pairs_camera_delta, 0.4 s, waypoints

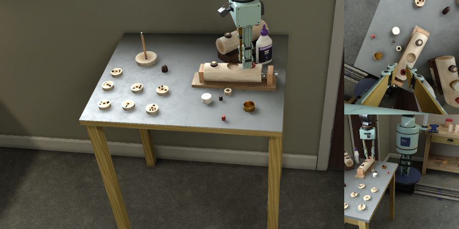R 256 -195 1695, 12 75 65, -11 -64 76, 32. Camera 1109, -12 -75 -65

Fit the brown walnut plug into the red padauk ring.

position x=-75 y=+55 z=-22 rotation rx=-1.2 ry=-7.2 rz=-6.2 grip=-1
